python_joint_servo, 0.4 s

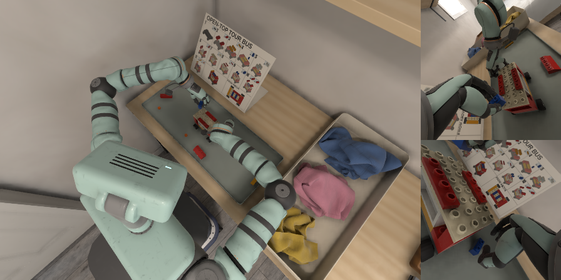R joints 101 23 -83 91 75 -82 103, 533 111 53, 0 0 -100, 94 34 0, 14, tips 14 21 90, 14 59 92, 5 37 62. L joints 62 83 -36 107 130 -76 -7, 515 264 147, 1 0 -100, -44 90 0, 11, tips 13 -28 104, 20 -52 105, 5 -51 105. Torso joints 154. Base. Camera 227 -146 897, 24 31 -92, 72 -69 -4
right.servo_j([1.767, 0.400, -1.448, 1.584, 1.307, -1.439, 1.797])
right.gripper.move(0.014)
right.move_thumb(0.014, 0.021, 0.090)
right.move_index(0.014, 0.059, 0.092)
right.move_middle(0.005, 0.037, 0.062)
left.servo_j([1.074, 1.454, -0.633, 1.861, 2.267, -1.322, -0.130])
left.gripper.move(0.011)
left.move_thumb(0.013, -0.028, 0.104)
left.move_index(0.020, -0.052, 0.105)
left.move_middle(0.005, -0.051, 0.105)
torso.move(0.154)
base.move(0.000, 0.000, 0.000)

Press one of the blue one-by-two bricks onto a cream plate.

right.gripper.move(0.015)
left.servo_j([1.129, 1.351, -0.647, 1.806, 2.428, -1.513, -0.311])
left.gripper.move(0.000)
left.move_thumb(0.013, -0.042, 0.099)
left.move_index(0.019, -0.046, 0.103)
left.move_middle(0.005, -0.044, 0.102)
